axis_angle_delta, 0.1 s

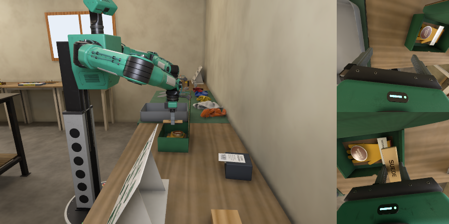R 496 -165 168, -1 -1 -100, 2 -100 1, 33. L 477 217 211, -1 -25 -97, -5 -97 25, 110. Base. Camera 553 -1357 569, -7 96 -28, 100 6 -2

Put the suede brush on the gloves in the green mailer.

right position: 1.6 3.3 -3.8; rotation: 0.07 -0.16 -0.98 3.6; gripper: 0.0
left position: 0.0 0.0 0.0
base: 0.0 0.0 0.0
